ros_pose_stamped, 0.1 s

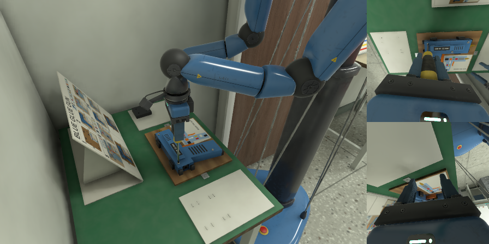R 366 -247 827, 9 49 -87, -98 18 0, 60. L 483 33 963, 0 0 -100, -11 -99 0, 30. Base. Camera 661 542 1432, -28 -73 -62, -93 37 -1
right_pose: {position: {x: 0.3656, y: -0.2471, z: 0.8271}, orientation: {x: -0.618, y: 0.743, z: 0.167, w: 0.198}}
right_gripper: {position: 0.0600}
left_pose: {position: {x: 0.4830, y: 0.0329, z: 0.9629}, orientation: {x: -0.998, y: 0.057, z: -0.001, w: 0.001}}
left_gripper: {position: 0.0299}
base: {forward: 0.0000, left: 0.0000, turn_left: 0.000}

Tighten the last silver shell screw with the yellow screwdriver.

right_pose: {position: {x: 0.3661, y: -0.2471, z: 0.8269}, orientation: {x: -0.617, y: 0.743, z: 0.167, w: 0.198}}
left_pose: {position: {x: 0.4830, y: 0.0332, z: 0.9597}, orientation: {x: -0.998, y: 0.059, z: -0.001, w: 0.000}}
left_gripper: {position: 0.0000}
base: {forward: -0.0001, left: 0.0000, turn_left: 0.000}
